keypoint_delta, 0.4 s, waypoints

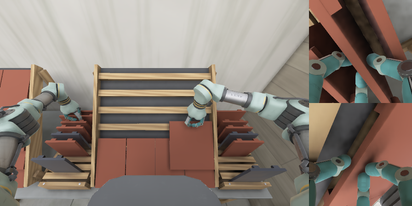R 213 510 389, -1 100 5, 0 5 -100, 19, tips 0 -24 148, 8 12 144, -9 11 143. L -520 579 484, 0 100 4, 1 -4 100, 20, tips 0 18 147, 16 -8 147, -16 -7 147. Base. Head 0 42. Camera 1540, 0 67 74, 100 0 0

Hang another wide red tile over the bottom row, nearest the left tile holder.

R500500499500498528500503479t500494498i517502503m484503503 L499501499499501495500501506t500501500i491503499m501499500 B500500500 E500500
